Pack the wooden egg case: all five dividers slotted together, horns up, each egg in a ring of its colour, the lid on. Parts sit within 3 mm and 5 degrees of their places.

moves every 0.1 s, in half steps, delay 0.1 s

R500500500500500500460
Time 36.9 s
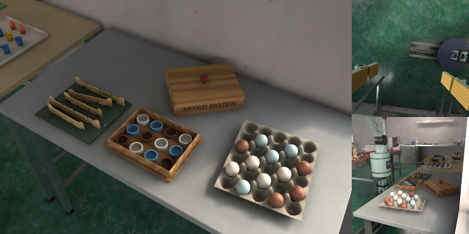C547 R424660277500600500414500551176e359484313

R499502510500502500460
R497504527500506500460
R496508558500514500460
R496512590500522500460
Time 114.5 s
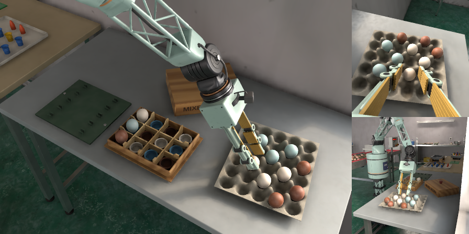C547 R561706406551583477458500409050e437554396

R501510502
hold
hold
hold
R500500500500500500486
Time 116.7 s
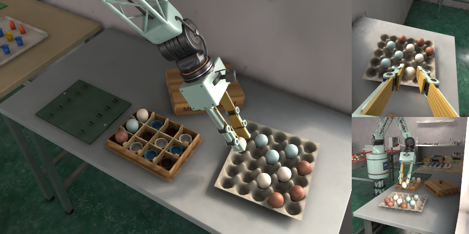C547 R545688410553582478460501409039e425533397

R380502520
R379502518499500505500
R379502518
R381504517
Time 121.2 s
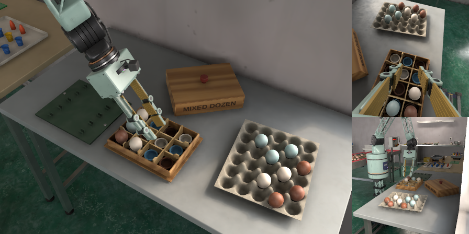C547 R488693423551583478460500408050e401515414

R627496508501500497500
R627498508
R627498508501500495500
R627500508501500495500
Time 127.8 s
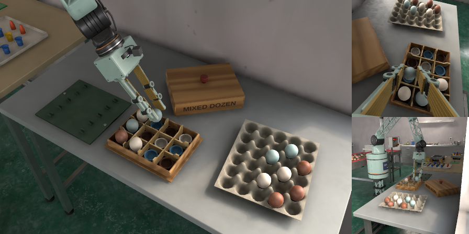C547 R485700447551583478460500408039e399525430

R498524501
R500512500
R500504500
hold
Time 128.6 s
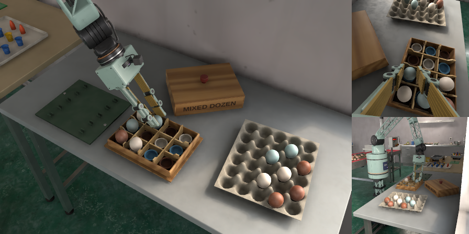C547 R485706447552583478461500408039e401530432

R500500500500500500500
hold
hold
hold
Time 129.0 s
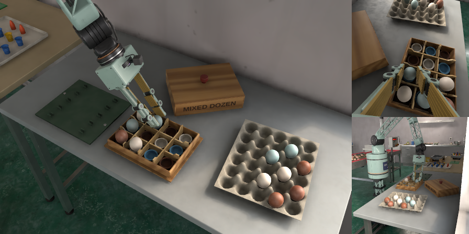C547 R485706447552583478461500408039e401530432

R500500500
hold
hold
hold
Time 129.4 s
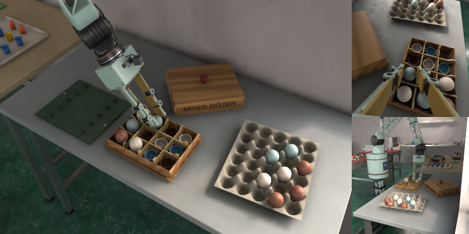C547 R485706447552583479461501408039e401530432

R500500500500500500510
R500500500501500497506
hold
hold
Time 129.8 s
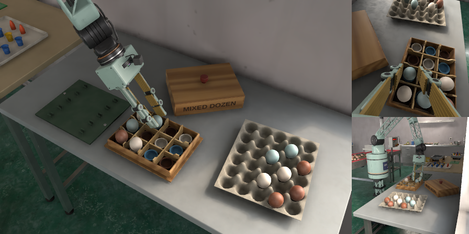C547 R485706447552583478461500408046e401530432

hold
hold
R500484500
R503466498
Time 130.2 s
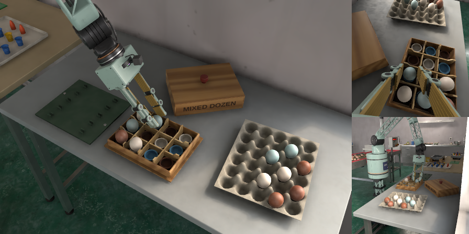C547 R485706447552583478461501408045e401530432

R518444492499500503500
R541438483499500503505
R572452473
R595474464
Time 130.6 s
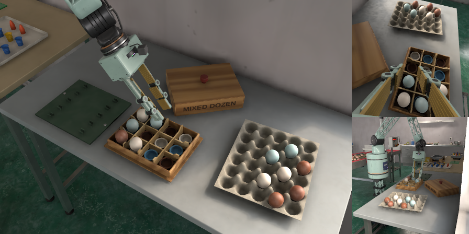C547 R491694444551583478461500408045e399523427

R613494461
R616498457
R616498457501500497500
R617500459
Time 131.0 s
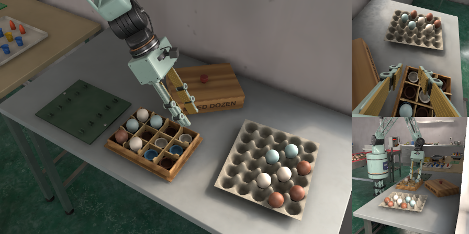C547 R514692436550584477460499408050e409527418

R616500457501500495500
R616498457
R616500457500500496500
R619500458500500496500
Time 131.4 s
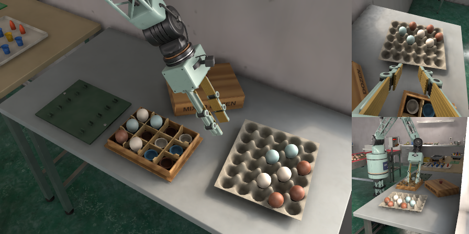C547 R538692427549584477459499409050e421536409

R619500458
R616500457501500493500
R612506459
R604516461
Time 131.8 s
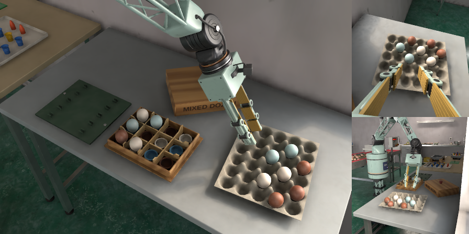C547 R562692418549584477458499409050e432548402

R582522470
R555524480501500493500
R527518491
R510512497
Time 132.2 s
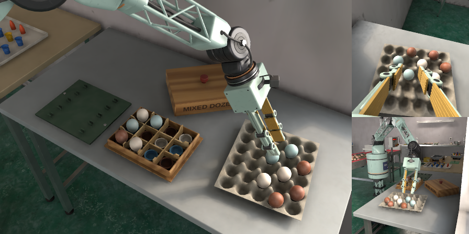C547 R577697413549584477458500409050e441563398

hold
hold
R501500502
hold
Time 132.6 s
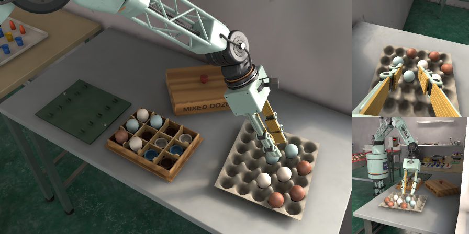C547 R577698412551583477458500409050e441564398

R500502500
R500508500
R500516500
R501530502
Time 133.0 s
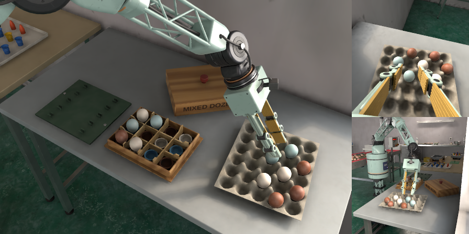C547 R577699412551583477458500409050e441564398

R500536500
R500534500
R500526500500500500500
R501516502
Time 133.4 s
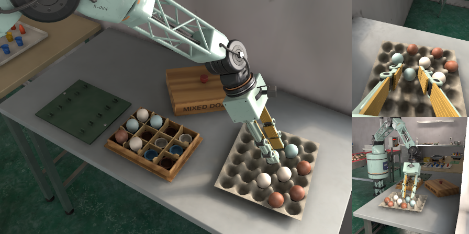C547 R577705412551583477458500409050e442568398

R501510502
hold
hold
hold
R499500498500500500485
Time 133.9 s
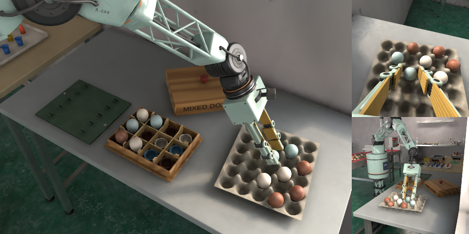C547 R577707413551583477458500409050e443570399

hold
R500500500
hold
hold
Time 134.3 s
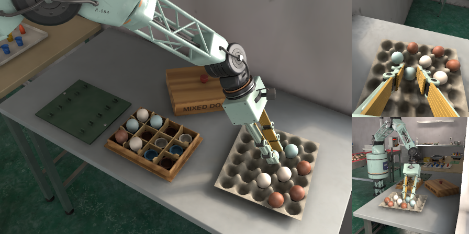C547 R577707413551583477458500409039e443570399

hold
R500500500500500500495
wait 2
R500482500
R498462501
R489432501
R475418500
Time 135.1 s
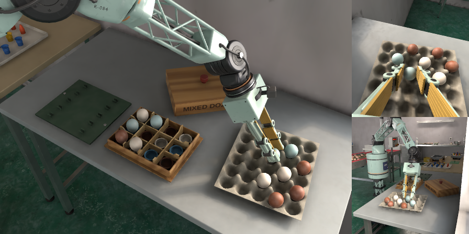C547 R577704413551583477458500409039e442567398

R443426500
R413448501499500503500
R391476502
R381490501498500504500
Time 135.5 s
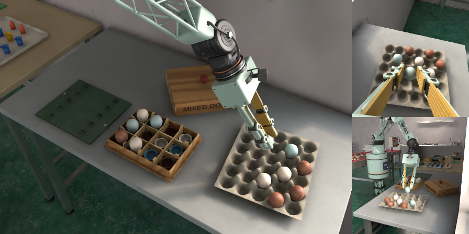C547 R567689413552582478459502409039e434549398

R378500500
R378504500
R376502501
R375502500499502505500
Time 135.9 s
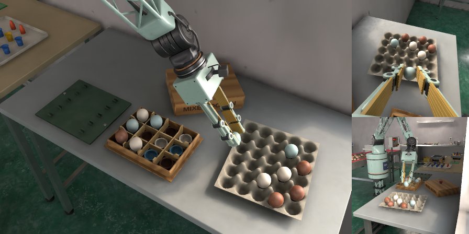C547 R541688414554582479460502408039e423532400

R375502500
R377504499
R377504499497502506500
R378504500
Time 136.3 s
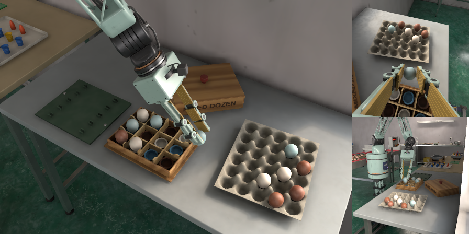C547 R516688414554582479461502408039e412520403

R381506501499500505500
R387510500
R409516499
R437520499
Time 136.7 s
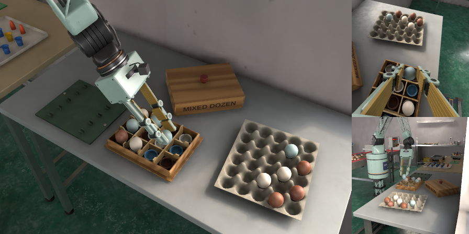C547 R491689415553582479462502408039e403512407

R467520498
R486512499
hold
hold
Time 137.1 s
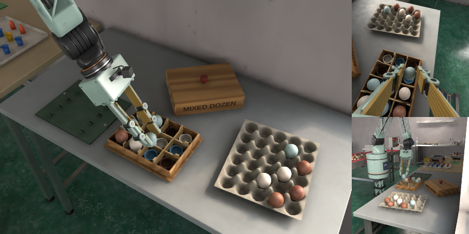C547 R482691414552583478461500408039e401512409

hold
R500510500
R500524500
R500542500
